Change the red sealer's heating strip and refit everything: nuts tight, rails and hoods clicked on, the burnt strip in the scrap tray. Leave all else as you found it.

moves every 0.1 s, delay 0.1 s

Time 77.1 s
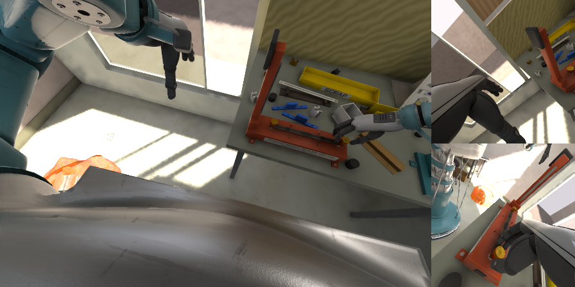C565 R608622308501600499411501546032t515523625i524571626m506571626e631548237 L481566320500600500477500403096t515512623i521394624m504394625e411549313

R500500500501542500500
R500499500501535500500
R499500500500531501500
R499500500500530501500
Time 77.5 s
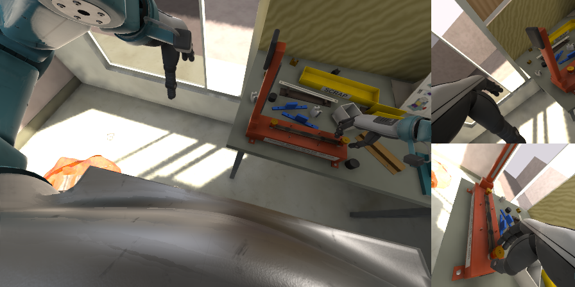C565 R608622308501600499451501587032t515523625i524571626m506571626e634545225 L481566320500600500477500403096t515512623i521394624m504394625e411549313

R500500500500530500500
R501500500500531500500
R500500501501532500500
R501500501500534500500
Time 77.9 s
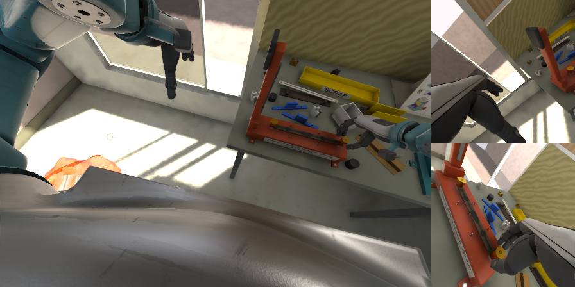C565 R608622308500600499494501600032t515523625i524571626m506571626e634545222 L481566320500600500477500403096t515512623i521394624m504394625e411549313

R501500501500542500500
R501499500500550500500e496510524
R501499501501555499500
R501499501501556499500
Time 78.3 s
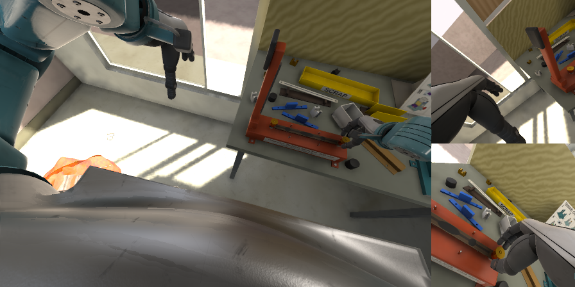C565 R608622308499600499555501584032t515523625i524571626m506571626e633548227 L481566320500600500477500403096t515512623i521394624m504394625e411549313

R501501499500557500500e485516544
R500500499499553500500
R500500499499534499500
R499501499
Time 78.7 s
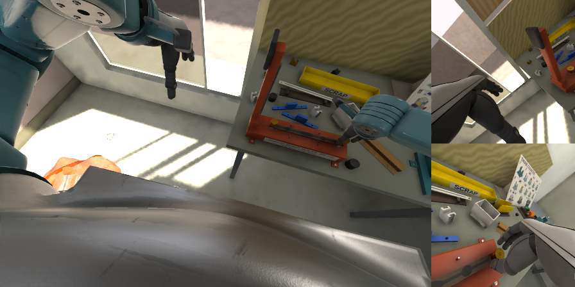C565 R608621308499600501598501522032t515523625i524571626m506571626e627555244 L481566320500600500477500403096t515512623i521394624m504394625e411548313

hold
R500500500499500500500
hold
Rt500505500i499496500m500496500
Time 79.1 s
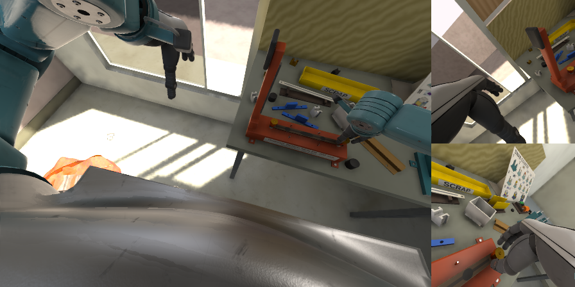C565 R609622308500600500599500517032t515523625i524571626m506571626e626556247 L481566320500600500477500403096t515512623i521394624m504394625e411549313

Rt500507500i499493500m500494500
Rt500507500
Rt500501500i500493500m500494500
Rt500500499i500493499m500494499
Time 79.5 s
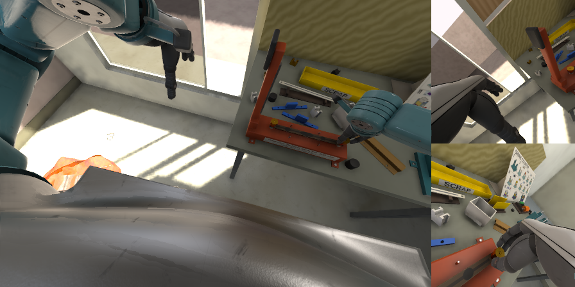C565 R608622308500600500599500517023t515527625i523564626m506565626e626556247 L481566320500600500477500403096t515512623i521394624m504394625e411549313

Ri500493499m500494499
Ri500496500m500494500
Rt500502500i500499500m501500500
Rt501507499i500498499m500499499
Rt501511498i499496498m500498498
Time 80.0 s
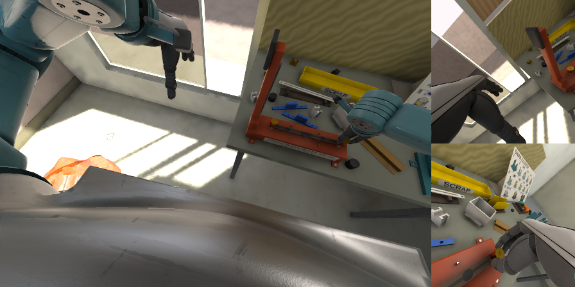C565 R609622308500600500599500517019t515525625i524560626m506560626e626556247 L481566320500600500477500403096t515512623i521394624m504394625e411549313

R499500500500496500500t501509498
R500500500500477500500t501509498m500496499
R500500501500456501500i499495499
R500500501500446501500
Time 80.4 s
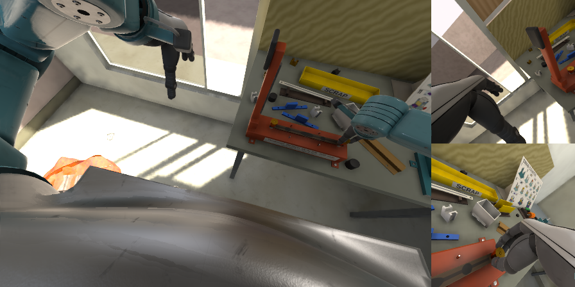C565 R608622308500600499592500539018t515527624i524560625m506560625e627555244 L481566320500600500477500403096t515512623i521394624m504394625e411549313

R500500500501444500500t500509498e514480457
R499501500501443500500t500510498i499494498m500496498
R499501500500445501500t500512497
R500500499500454501500m500495498
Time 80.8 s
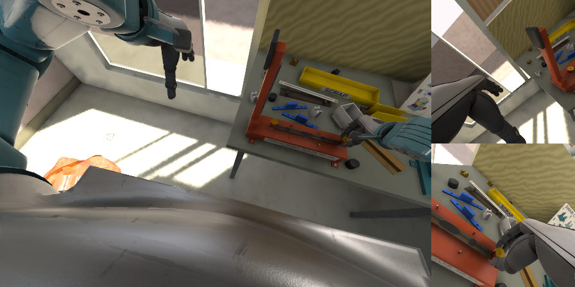C565 R608622308500600499534500594017t516527624i524559626m506560625e633548227 L481566320500600500477500403096t515512623i521394624m504394625e411549313

R500500499500464501500
R500501499500469500500i499493498e501492499
R500501500500470500500
R500501500500470500500
